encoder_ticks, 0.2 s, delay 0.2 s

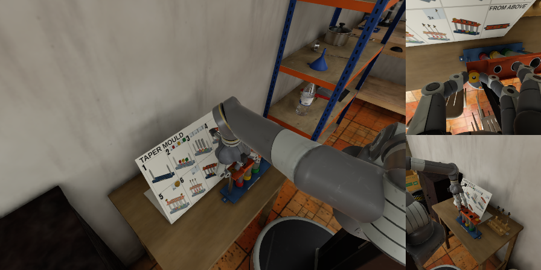R joints -76 66 -84 120 38 84 57, 483 76 185, -6 -14 -99, -49 -86 15, 19, tips 0 -21 174, 30 95 176, 0 21 178, -30 95 176. Torso joints 818. Base. Camera 380 552 822, 30 -65 -69, -91 -41 -1
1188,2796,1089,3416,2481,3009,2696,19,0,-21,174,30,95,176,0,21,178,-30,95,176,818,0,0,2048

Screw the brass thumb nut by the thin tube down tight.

1215,2912,1024,3400,2483,3203,3124,4,0,1,164,30,94,176,0,-19,155,-30,95,176,818,0,0,2048
